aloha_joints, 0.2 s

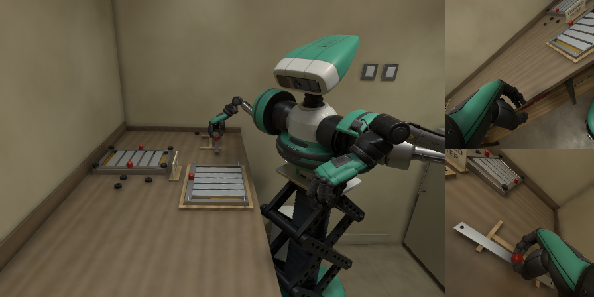R joints -37 11 91 130 71 -87 -17, 117 -575 45, 1 -1 -100, 87 -49 1, 14, tips 14 31 124, 23 59 125, 7 61 126, -10 43 56, -22 42 51. L joints 96 115 -59 140 113 -70 0, 327 310 195, -1 0 -100, -88 48 1, 16, tips 15 -31 125, 23 -61 126, 7 -62 126, -10 -40 66, -21 -39 59. Torso joints 212. Base. Camera 855 682 573, -49 -79 -38, -85 52 3
[1.676, 2.009, -1.038, 2.439, 1.971, -1.217, -0.002, 0.16, 0.015, -0.031, 0.125, 0.023, -0.061, 0.126, 0.007, -0.062, 0.126, -0.010, -0.040, 0.066, -0.021, -0.039, 0.059, -0.647, 0.186, 1.596, 2.263, 1.247, -1.522, -0.297, 0.15, 0.014, 0.031, 0.124, 0.023, 0.059, 0.125, 0.007, 0.061, 0.126, -0.010, 0.043, 0.056, -0.022, 0.042, 0.051, 0.212, 0.000, 0.000, 0.000]

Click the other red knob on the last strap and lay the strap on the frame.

[1.676, 2.009, -1.038, 2.439, 1.971, -1.217, -0.003, 0.16, 0.015, -0.031, 0.125, 0.023, -0.061, 0.126, 0.007, -0.062, 0.126, -0.010, -0.040, 0.066, -0.021, -0.039, 0.058, -0.647, 0.177, 1.595, 2.271, 1.246, -1.521, -0.299, 0.00, 0.015, 0.043, 0.120, 0.022, 0.053, 0.123, 0.007, 0.055, 0.123, -0.010, 0.043, 0.056, -0.021, 0.042, 0.051, 0.212, 0.000, 0.000, 0.000]
